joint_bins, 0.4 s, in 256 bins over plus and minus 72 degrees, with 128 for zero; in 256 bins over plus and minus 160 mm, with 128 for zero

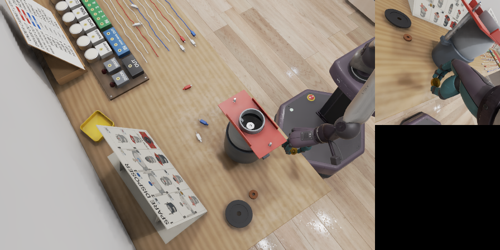R joints -30 25 -6 111 -52 39 104, 514 109 70, 0 0 -100, 78 -63 0, 20, tips 15 28 124, 24 63 125, 6 62 125, -10 41 57, -22 41 51. Torso joints 595. Base. Camera 1023 260 1207, -18 -37 -91, -85 53 -5

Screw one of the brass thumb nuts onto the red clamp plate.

134 110 133 120 143 141 95 13 129 129 128 128 128 128 128 128 128 127 129 128 128 128 128 128 128 128 128
